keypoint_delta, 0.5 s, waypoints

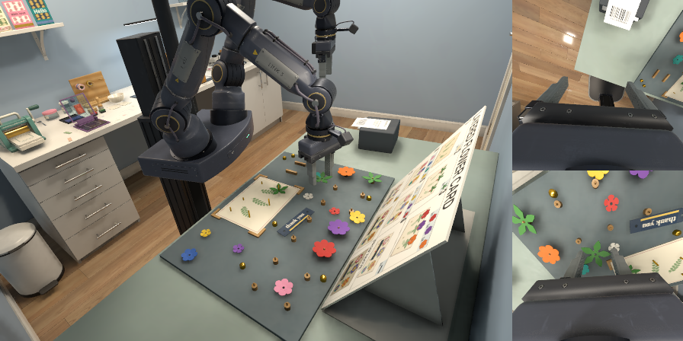R 119 454 660, 0 100 0, -82 0 -57, 50. L 211 294 1046, 0 100 0, -36 0 -93, 110. Base. Camera 522, -7 53 84, 99 13 0

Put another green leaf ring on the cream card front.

R400493478508499463492500538 L500500500500500500500500500 B500500500
